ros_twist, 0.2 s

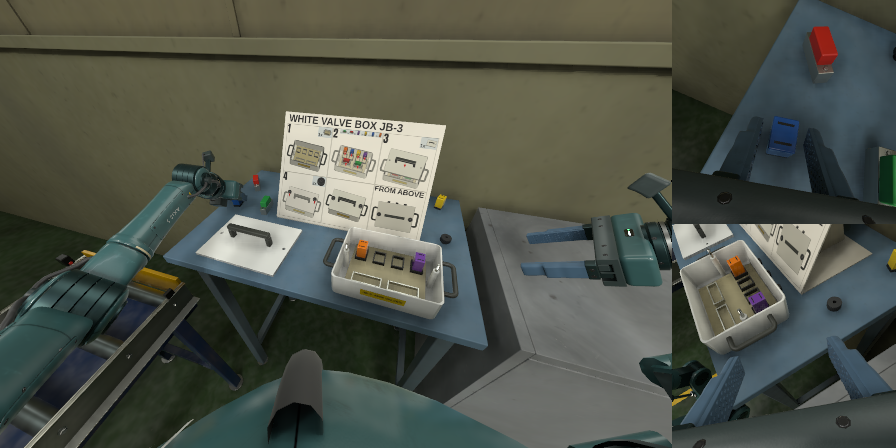R 332 -387 144, 54 54 -64, 71 -70 1, 79. L 746 236 30, 68 -13 -72, -19 -98 -1, 40. Base. Head -7 41. Camera 113 -10 441, 75 -9 -66, -12 -99 0

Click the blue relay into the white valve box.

right_twist: {linear: {x: 0.000, y: 0.000, z: 0.000}, angular: {x: 0.00, y: 0.00, z: 0.00}}
right_gripper: {position: 0.079}
left_twist: {linear: {x: 0.000, y: 0.003, z: 0.001}, angular: {x: 0.00, y: 0.00, z: 0.00}}
left_gripper: {position: 0.040}
cmd_vel: {linear: {x: 0.000, y: 0.000}, angular: {z: 0.00}}
head: {pan: 0.00, tilt: 0.00}
